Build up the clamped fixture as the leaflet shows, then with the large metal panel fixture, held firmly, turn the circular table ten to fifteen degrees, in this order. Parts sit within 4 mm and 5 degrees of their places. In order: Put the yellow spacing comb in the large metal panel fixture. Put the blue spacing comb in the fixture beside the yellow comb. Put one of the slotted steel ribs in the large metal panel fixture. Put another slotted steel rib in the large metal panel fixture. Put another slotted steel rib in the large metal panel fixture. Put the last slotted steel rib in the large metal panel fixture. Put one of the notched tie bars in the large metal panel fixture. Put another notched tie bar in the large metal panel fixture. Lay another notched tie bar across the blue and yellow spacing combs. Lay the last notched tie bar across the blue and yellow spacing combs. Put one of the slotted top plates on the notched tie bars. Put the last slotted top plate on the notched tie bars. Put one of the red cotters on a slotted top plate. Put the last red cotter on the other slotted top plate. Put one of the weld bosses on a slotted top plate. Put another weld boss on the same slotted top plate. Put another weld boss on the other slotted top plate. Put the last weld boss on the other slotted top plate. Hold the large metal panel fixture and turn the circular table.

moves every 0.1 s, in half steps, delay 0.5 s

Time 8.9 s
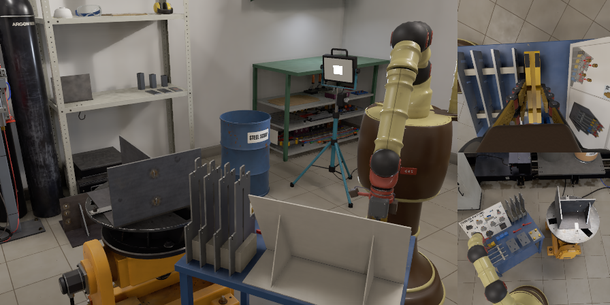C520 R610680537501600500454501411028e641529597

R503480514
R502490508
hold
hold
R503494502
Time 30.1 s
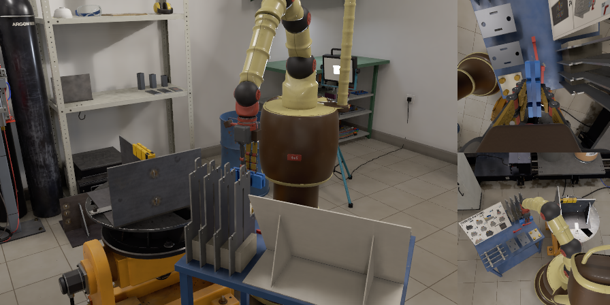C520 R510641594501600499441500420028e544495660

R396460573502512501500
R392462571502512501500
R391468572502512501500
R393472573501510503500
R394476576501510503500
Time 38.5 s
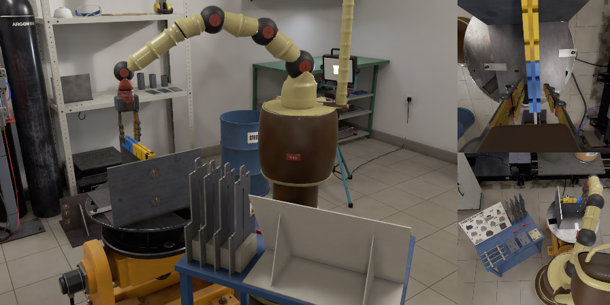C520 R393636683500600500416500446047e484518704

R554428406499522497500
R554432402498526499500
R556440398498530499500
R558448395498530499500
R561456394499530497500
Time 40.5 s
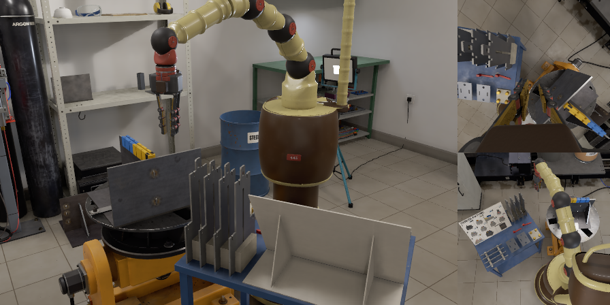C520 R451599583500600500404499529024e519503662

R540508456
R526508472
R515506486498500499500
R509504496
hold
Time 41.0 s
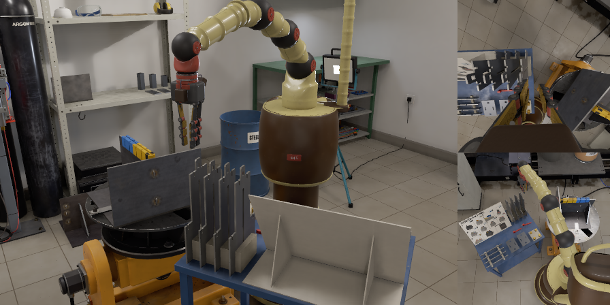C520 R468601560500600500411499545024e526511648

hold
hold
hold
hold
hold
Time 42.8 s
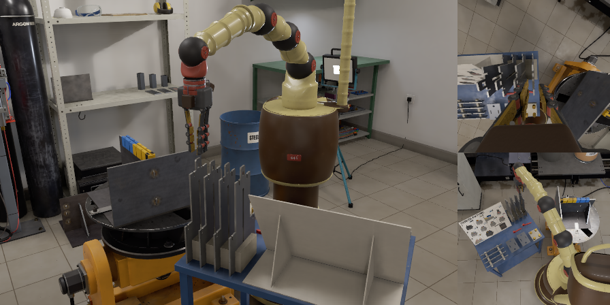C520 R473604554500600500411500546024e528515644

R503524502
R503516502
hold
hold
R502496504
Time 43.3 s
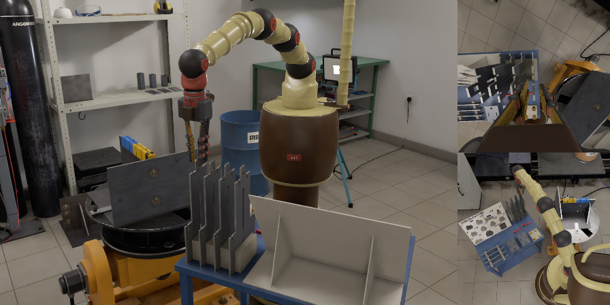C520 R473613554501600501411500546024e527519642

R502496504500500500476
hold
R503496502
hold
hold
hold
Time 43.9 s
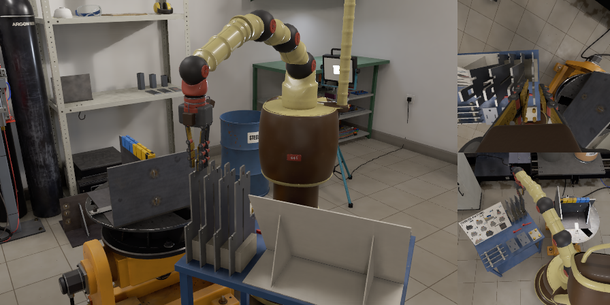C520 R473616554501600501411500546024e527521642

hold
hold
hold
hold
hold
hold
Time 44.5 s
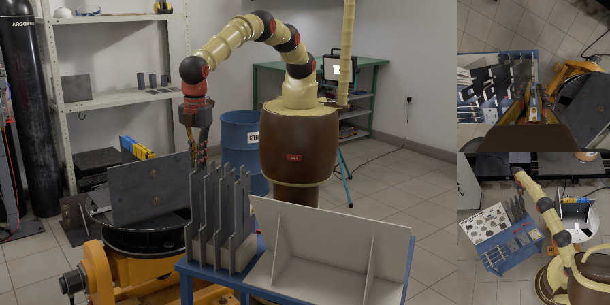C520 R473616554501600501411500546008e527521642

R503490502
R503480502
R503470502
R502462504
R501460503
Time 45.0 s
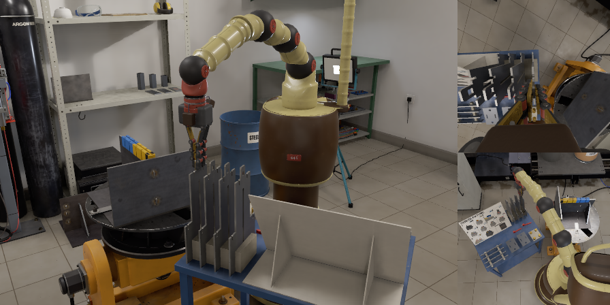C520 R473616554501600501411500546005e527521642

R502470504
R503474502
hold
hold
R503486502
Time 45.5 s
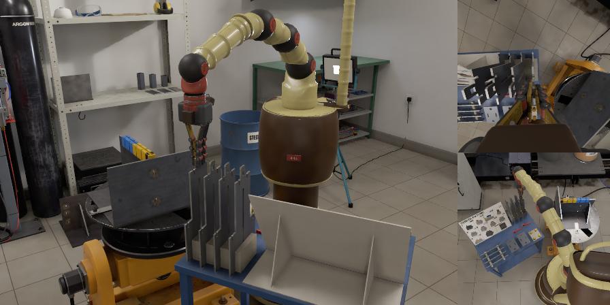C520 R473614554501600502411500546004e527519642

R502480504
R502468504
R502460504
R503444502
R503432502
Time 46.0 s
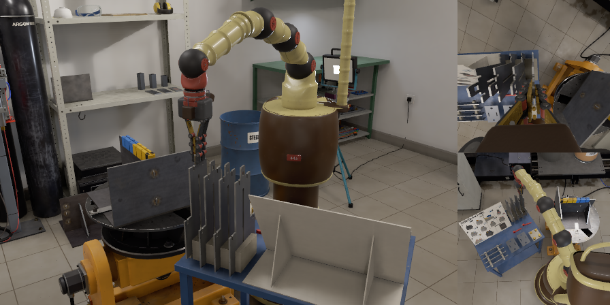C520 R473612554501600501411500546004e527518642

R502418504
R502410508
R495402516
R489394526499502502500
R479392543499506502500
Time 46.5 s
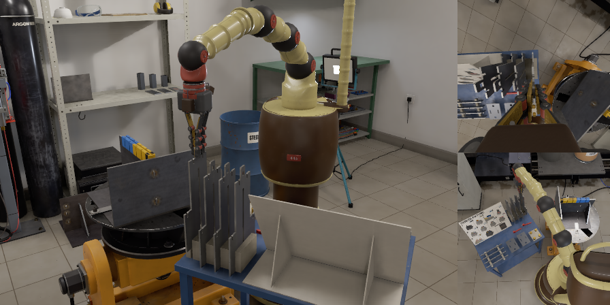C520 R473604554501600501411500546005e528517643

R470392559499508502500
R459394573500508500500
R452398583500510500500
R446412594499512502500
R442426601499514502500
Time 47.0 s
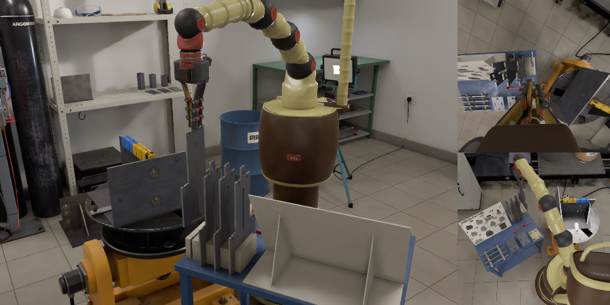C520 R471582558501600501411500547005e528510646

R441438607502514501500
R439448610502514501500
R435464613502514501500
R434470614499514502500
R433476616502512501500
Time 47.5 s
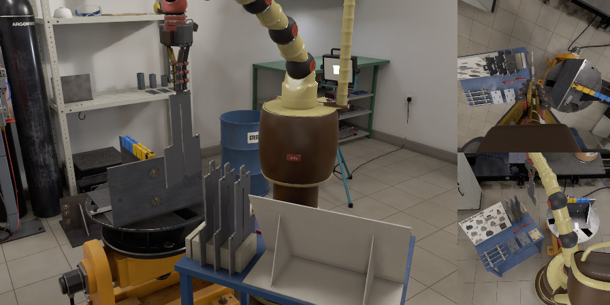C520 R458560578501600500416500555005e525498659

R433476616502512501500
R434482614502514501500
R432482613502514501500
R430484612502514501500
R430484612502514501500
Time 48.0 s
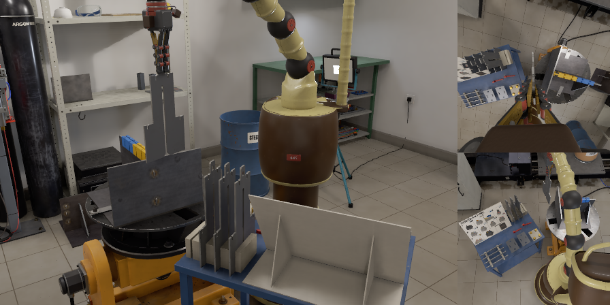C520 R440551607501600500424501565005e521488675

R430486612501514503500
R432486613501512503500
R434484610502512501500
R437486605502512501500
R441490595501512503500
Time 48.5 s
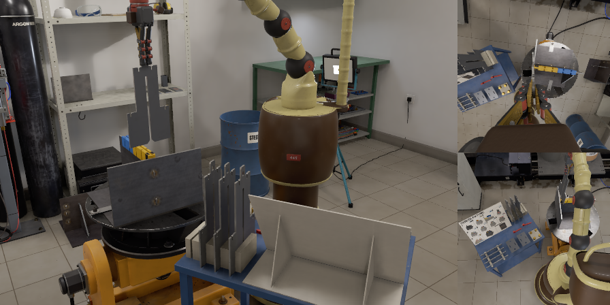C520 R421550637501600501433500574005e514486688

R447492589501510503500
R455490578
R462490568500504500500
R469494556
R475498546501502503500
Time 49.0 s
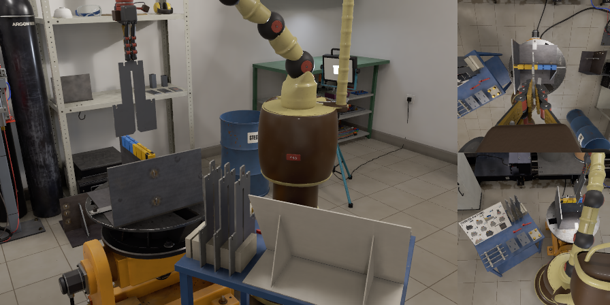C520 R403549666501600501441500581005e503491699

R484502535501502503500
R495506525
R501512514
R506514506
R508512502
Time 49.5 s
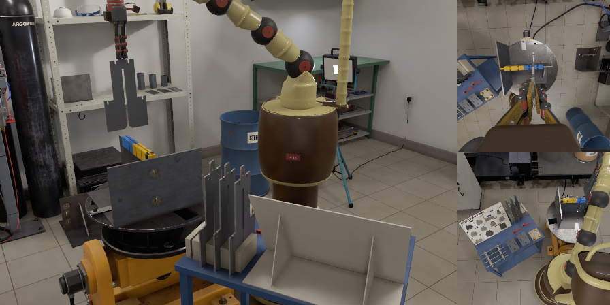C520 R390550684501600501445500584005e492500706

R506506501
R505498503
R503492502
hold
hold
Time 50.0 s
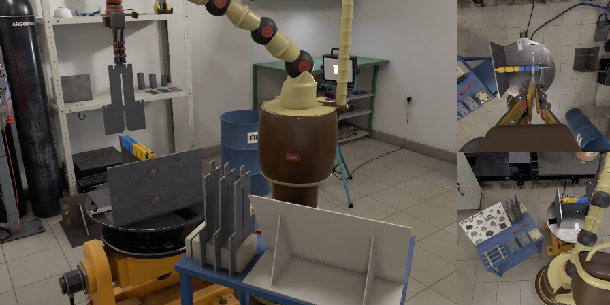C520 R388556688500600501446499584005e491501709

hold
hold
hold
R508488502
hold
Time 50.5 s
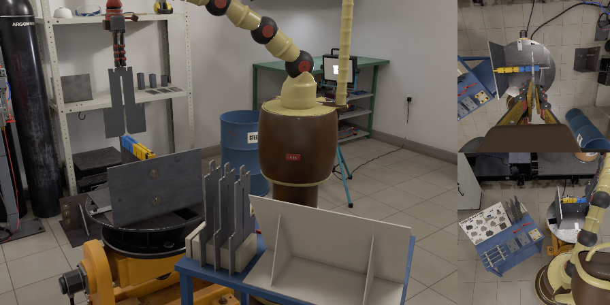C520 R388558688500600501446499584005e491501709

R510486503
hold
hold
hold
hold
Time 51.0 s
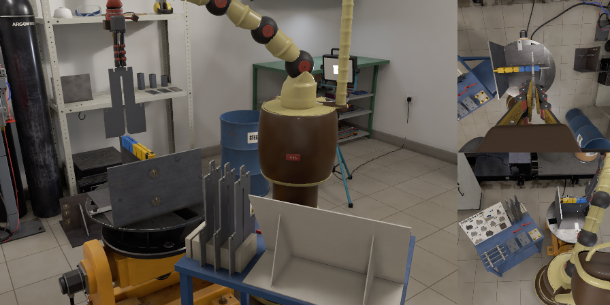C520 R388559688500600501446499584004e492501709

hold
hold
hold
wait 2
R505490503
R505494503
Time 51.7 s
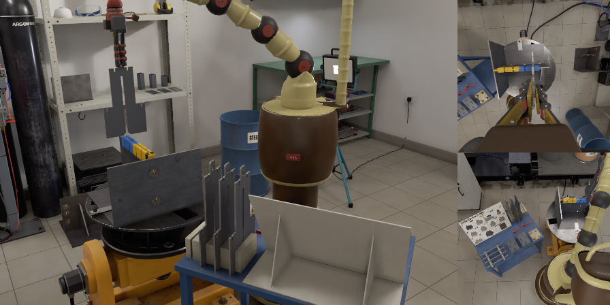C520 R388558688500600501446499584004e492500709

R504496505500498500500
R504498505
R504498505
R505500503
R505498503
R506498501
R506498501
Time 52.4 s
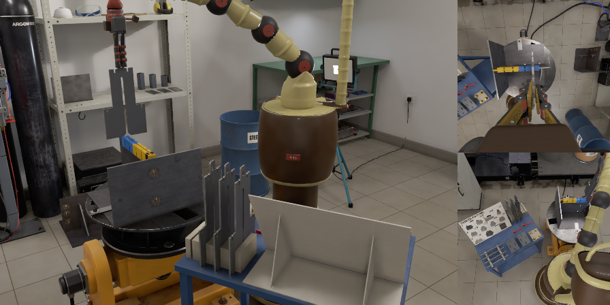C520 R388560689501600501445499584004e492500709

R505498503
R505500503
R505498503
R506496501
R506496501
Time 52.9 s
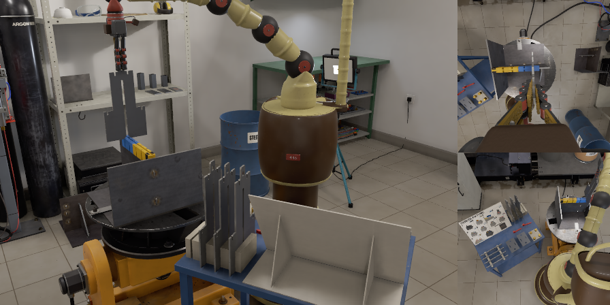C520 R388563689501600501445499584004e492500709

R505496503
R503492502
hold
hold
hold
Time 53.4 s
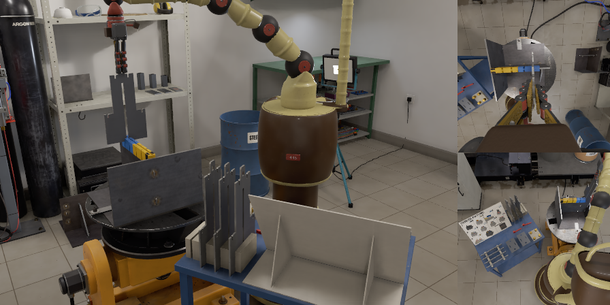C520 R388566689500600501445499584004e492500709

R505498503
R505512503
R505536503
R503554502
R503566502
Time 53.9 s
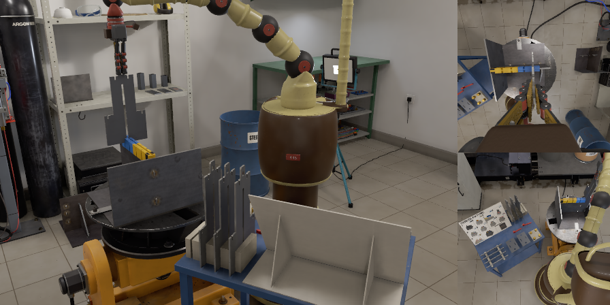C520 R388567689501600501445499584004e492500709

R504566500
R506564501
R506564501e478528494
R503564502e475532495
R503566502e475538495
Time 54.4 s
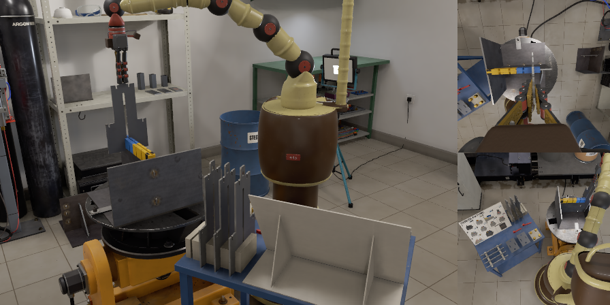C520 R388578689501600501445499584005e492501709

R503568502e475542495
R503568502e474542494
R503560502e474540494
R503556502e475540495
R503548502e475540495
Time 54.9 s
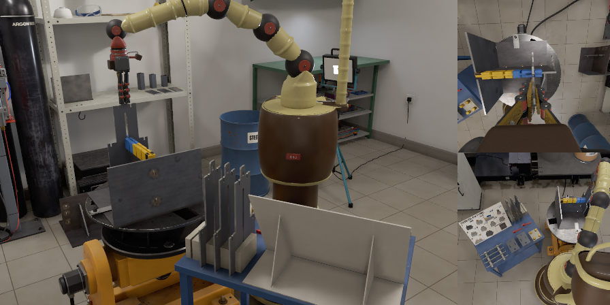C520 R388599689500600501445499584005e490504709

R503532502e480534495
R503514502e484526495
R504504500e484522495
R504498500e486520496
R503496502e486520496
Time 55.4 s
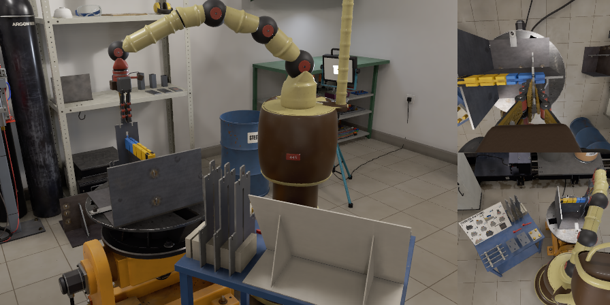C520 R388619689501600501445499584005e486512708

Re486518496
hold
hold
R502488501
hold
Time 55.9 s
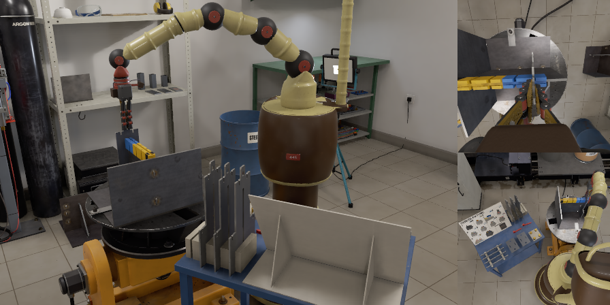C520 R389625689501600501445499584004e485515708

hold
hold
R503498502500500500518
hold
hold
hold
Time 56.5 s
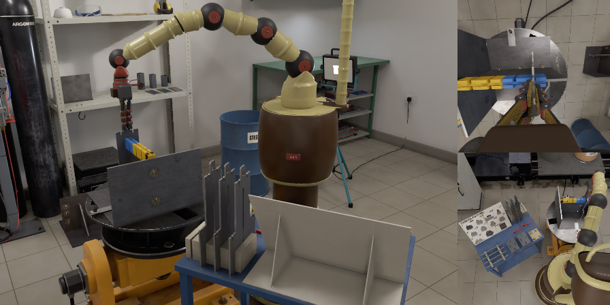C520 R388625689501600501445499584004e484515708

hold
R506500501500500500500
hold
hold
hold
hold
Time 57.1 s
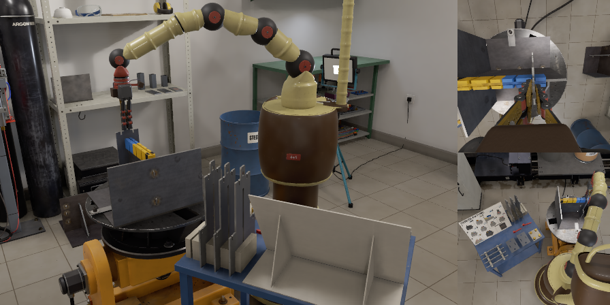C520 R388625689500600501445499584009e484515708

hold
hold
R502496501
hold
hold
hold
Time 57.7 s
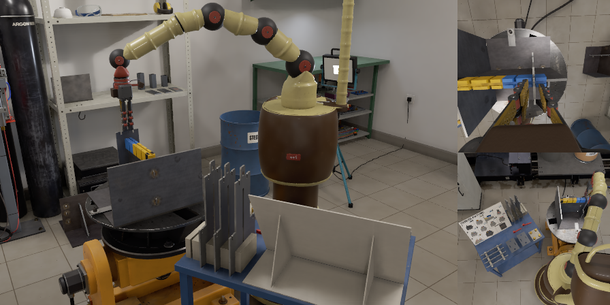C520 R389625689500600501445499584024e484515708

R502486501
R502474501
R502454501500500500500
R504436500
R510414492
R521404480
R535400458500498500500
R551406435
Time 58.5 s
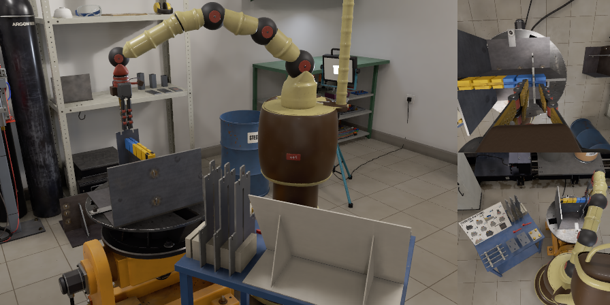C520 R388623689500600501445499584024e485515708

R563422414501494498500
R571440405501490498500
R575456398498488499500
R576466396498488499500
R577476395498486499500
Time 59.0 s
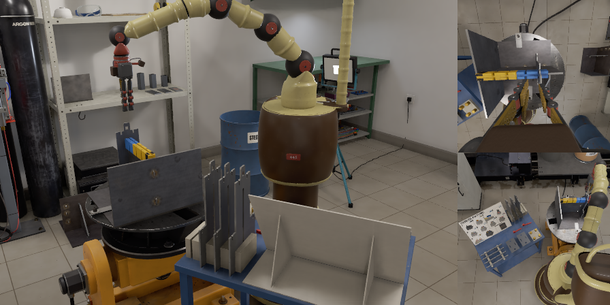C520 R393600682500600501445499583024e491504706

R576484392498486499500
R577492390498486499500
R577498390499486497500
R576504392498488499500
R575508391498488499500
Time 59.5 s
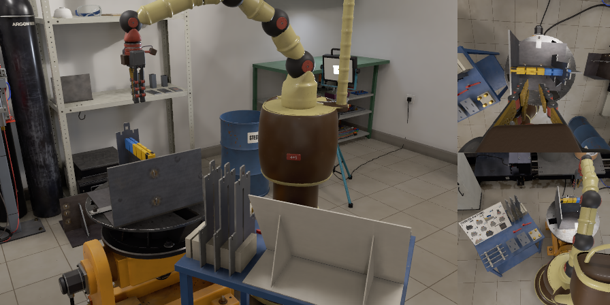C520 R411587656500600501437499578024e505493696

R576510392498486499500
R576512392498486499500
R576514392498486499500
R577516395497486501500
R577514395497486501500
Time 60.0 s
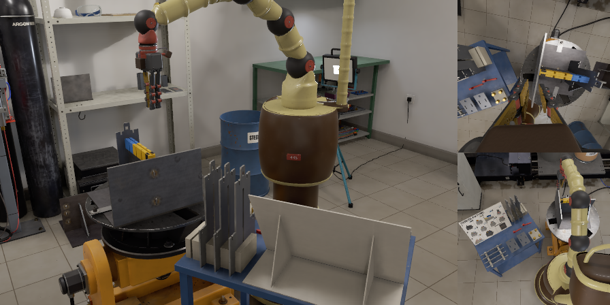C520 R430588626500600501428499570024e514490684

R579514396498486499500
R580516394498486499500
R579518396497488501500
R581518397497488501500
R578516400498488499500
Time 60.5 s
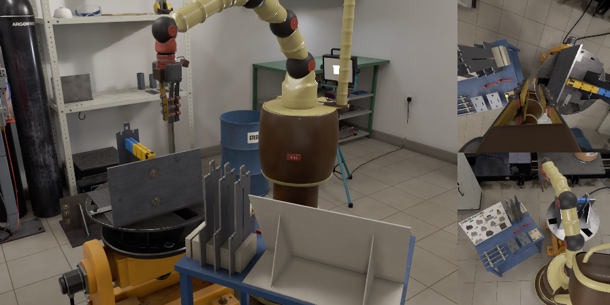C520 R450592597500600501420499560024e521494670

R571518409498492499500
R562518420497494501500
R550516437496496500500
R539514454
R524512472498498499500
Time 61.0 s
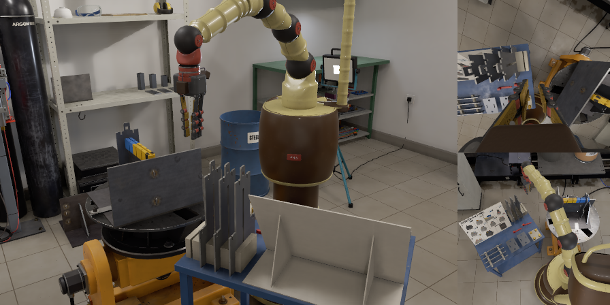C520 R470597568500600501413499550024e528502655

R514508485
R508504495
hold
hold
hold
